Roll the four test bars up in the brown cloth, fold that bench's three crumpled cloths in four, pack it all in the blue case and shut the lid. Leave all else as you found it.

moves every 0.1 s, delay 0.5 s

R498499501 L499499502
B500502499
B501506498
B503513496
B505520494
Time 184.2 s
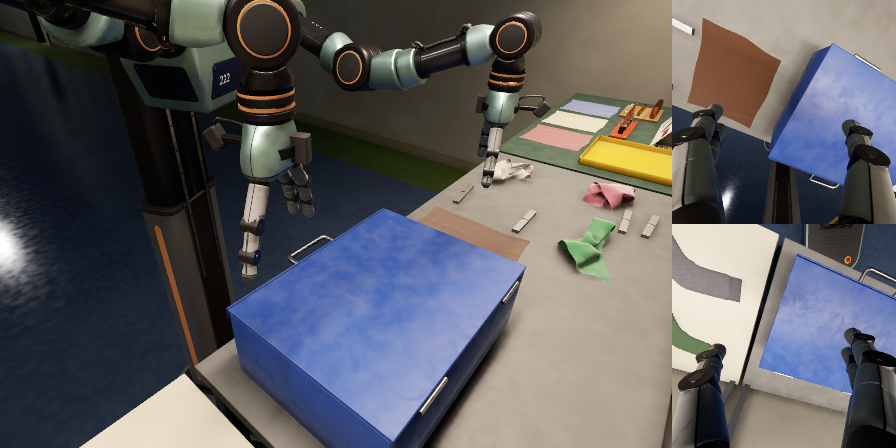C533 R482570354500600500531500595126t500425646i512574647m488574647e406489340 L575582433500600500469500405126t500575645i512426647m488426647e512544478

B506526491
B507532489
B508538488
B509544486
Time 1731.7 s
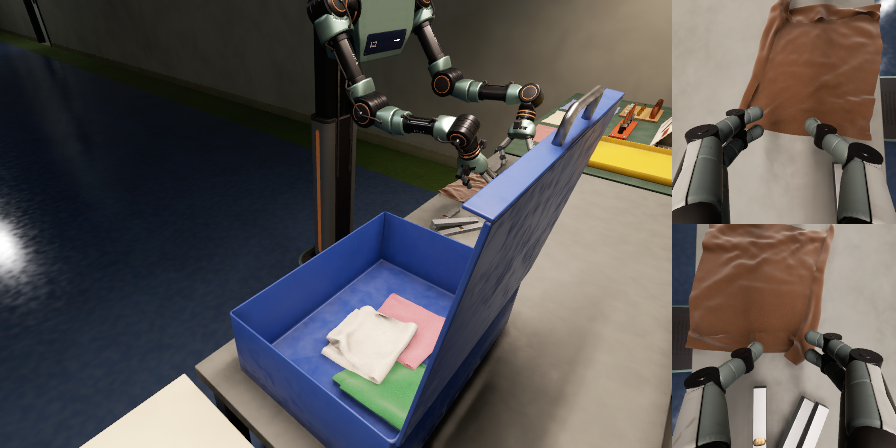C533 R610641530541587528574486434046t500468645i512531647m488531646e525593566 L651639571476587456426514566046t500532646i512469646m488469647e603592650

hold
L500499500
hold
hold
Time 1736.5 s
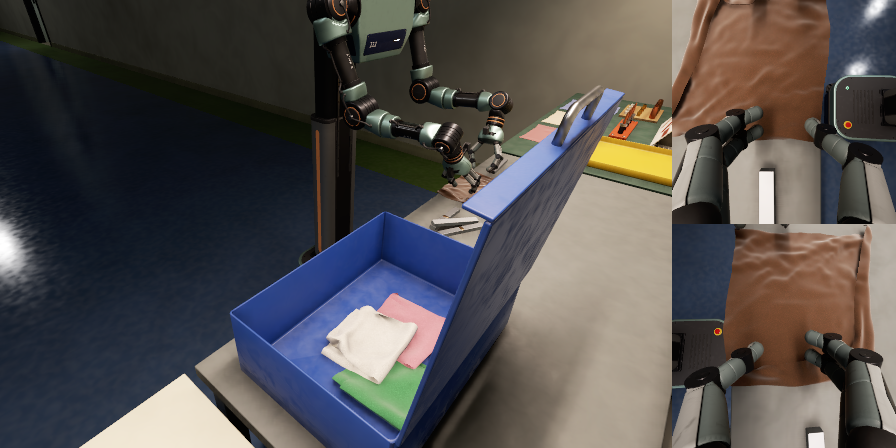C533 R606650547544583536574490433045t500468645i512531647m488531646e519598577 L633650585474587458426510566045t500532646i512469646m488469647e588600663

L506505492
L508507490
L507507491
L504506494
L502505497
L500505500
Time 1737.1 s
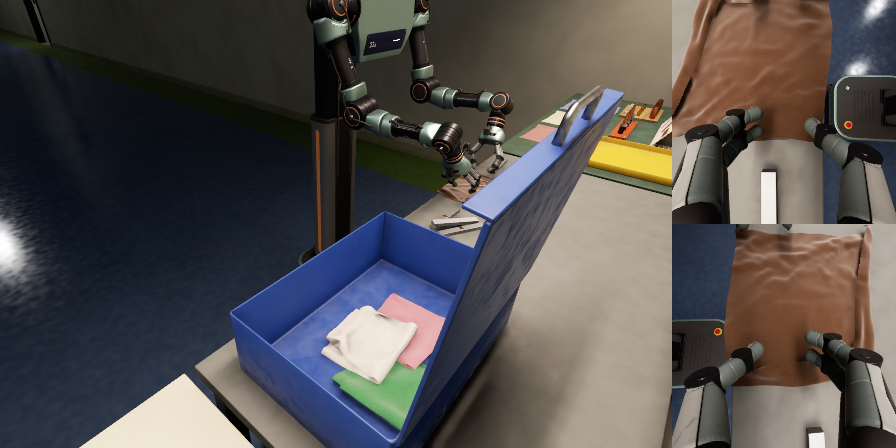C533 R606650547544583536574490433045t500468645i512531647m488531646e519598577 L635652584474587458426510566045t500532646i512469646m488469647e590600661

L499505501
L498503502
L497501503
L495500504
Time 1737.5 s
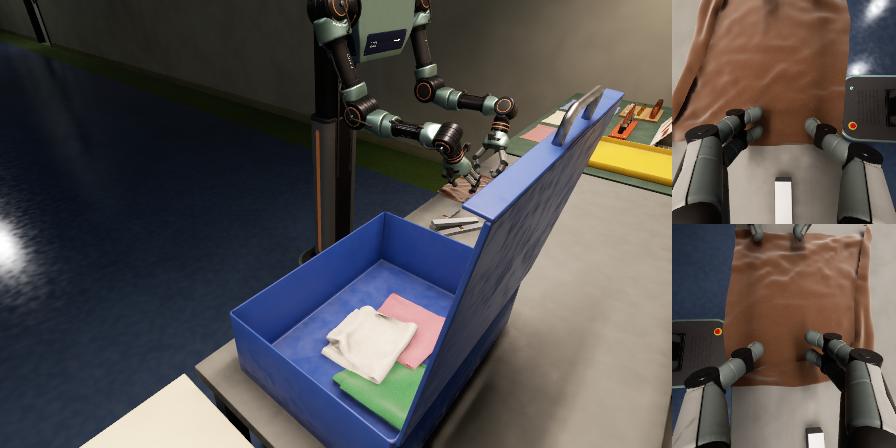C533 R606650547544583536574490433045t500468645i512531647m488531646e519598577 L637655581474587458426510566045t500532646i512469646m488469647e592598658

L495500505
L494500505
L495500505
L495500505t500502500
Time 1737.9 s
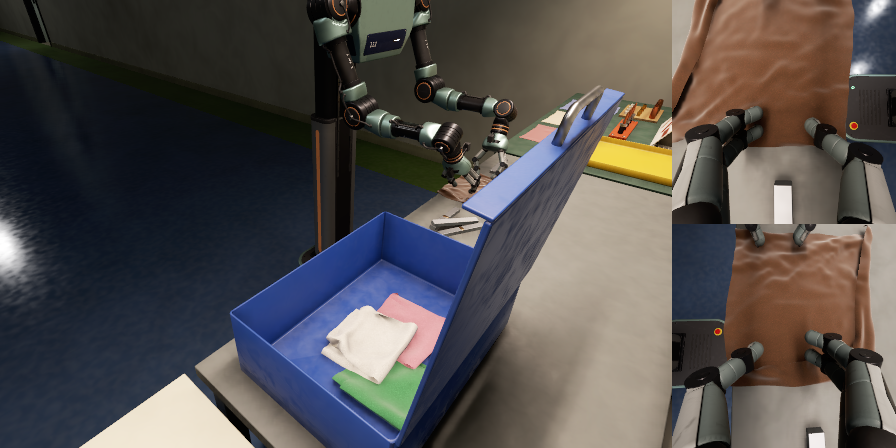C533 R606650547544583536574490433045t500468645i512531647m488531646e519598577 L637656581474587458426510566045t500531645i512469646m488469647e592598659

L495500505
L496498504
L497496503t500503501
L498493502t500501501
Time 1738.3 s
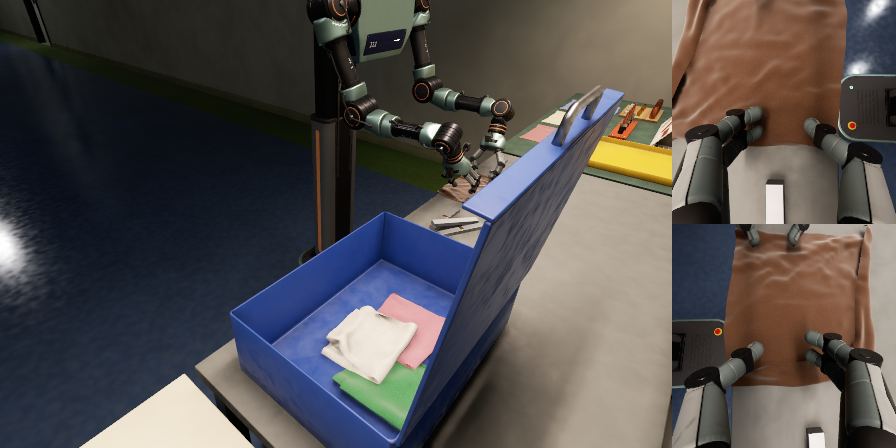C533 R606650547544583536574490433045t500468645i512531647m488531646e519598577 L635656583474587458426510566045t500531645i512469646m488469647e590599660

L498491501
L499490500t500499500
L499490500
hold
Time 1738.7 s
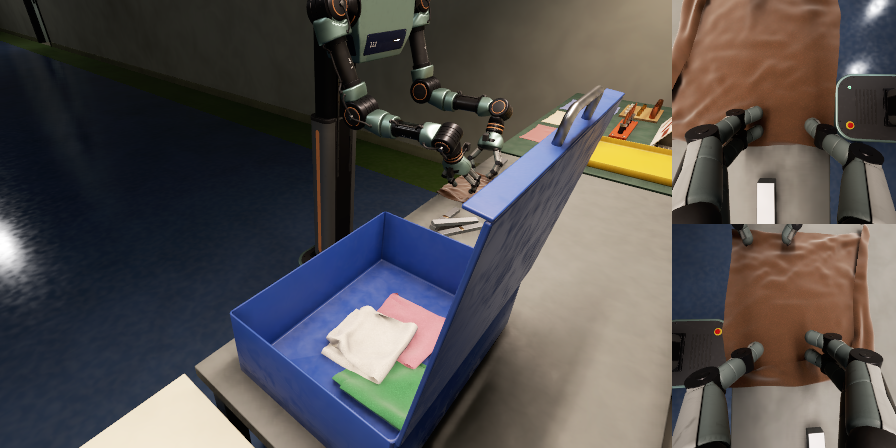C533 R606650547544583536574490433045t500468645i512531647m488531646e519598577 L633656584474587458426510566046t500533645i512469646m488469647e589600662

hold
hold
hold
hold
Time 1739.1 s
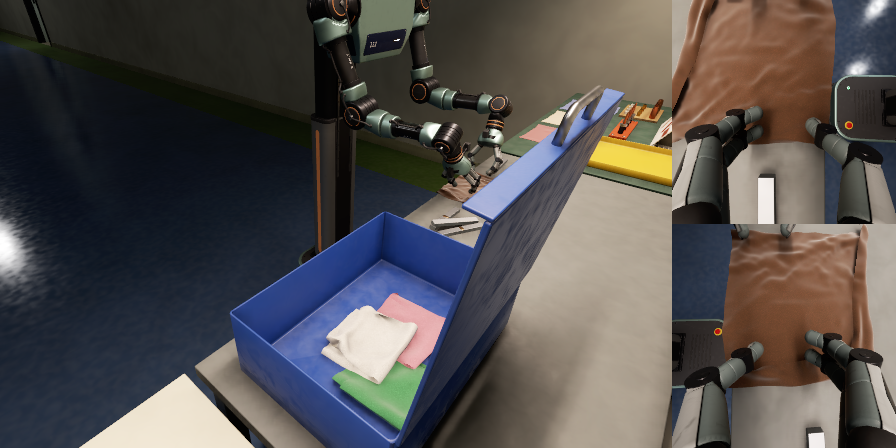C533 R606650547544583536574490433045t500468645i512531647m488531646e519598577 L633652585474587458426510566046t500533646i512469646m488469647e588600662

L500499500
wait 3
R499487496 L507490509504500498500t500498500i500501500m500501500
R499476492 L515481517508500496500t500491498i500506499m500507499
R499473490499500500500 L521479521509499495500t500496500i500503500m500504500
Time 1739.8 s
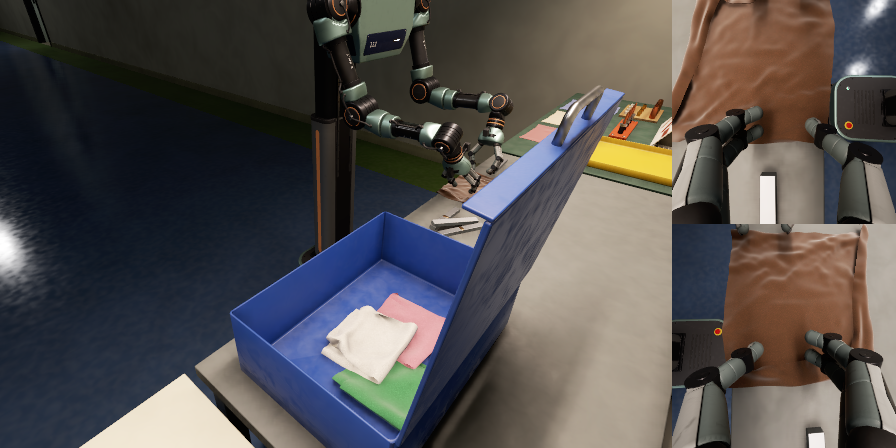C533 R606650547544583536574490433045t500468645i512531647m488531646e519598577 L633652584474587458426510566046t500532646i512469646m488469647e589600662

R499478491499500501500 L521484523508499495500t500492498i500506499m500506499
R498484491498500502500 L523489524508499495500t500483495i500513497m500513497
R497490491497500503500 L523494525508498495500t500497500i500502500m500503500
R497492492496500504500 L523497526507498496500t500505502i500498501m500497501
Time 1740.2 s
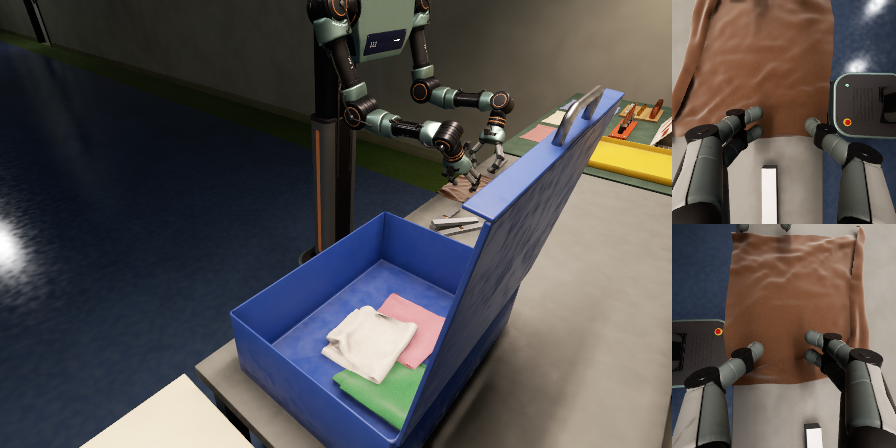C533 R606646545544583536574490433045t500468645i512531647m488531646e519598576 L637648588477590463426509567042t500530646i512470646m488471647e590600663

R497493492496501504500 L524497527507498495500i500494502
R497493492496501504500 L524497527507498495500
R496494492497500504500 L523497526507498495500
R497493492497500504500 L523497526507499495500
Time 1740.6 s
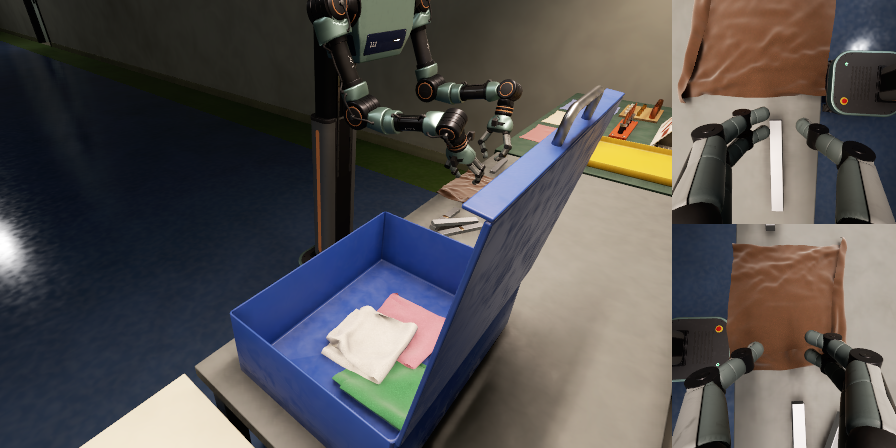C533 R605639541541585533574490434045t500468645i512531647m488531646e520597573 L646644598484595473425506566019t500517642i512480645m488481645e596599666

R497494492496501504500 L523497526507499495500t500501500
R497493492496501503500 L524497526507498495500
R496494492496501503500 L523497526507498496500
R496493492496500504500 L523497526507498496500
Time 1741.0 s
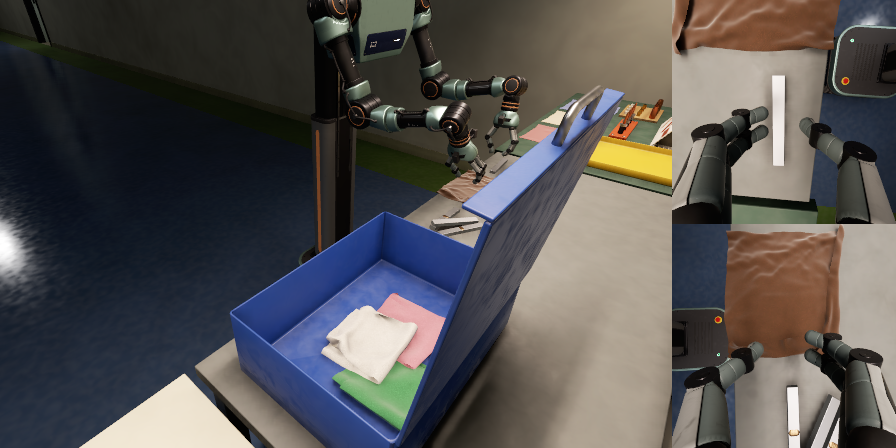C533 R604637538537589528574491434045t500468645i512531647m488531646e522596572 L657643609491598482423505564035t500526646i512475646m488474647e602597671

R497493493497500504500 L522497524506499495500
R498496495498500502500 L514498515504499496500
L504499506
hold
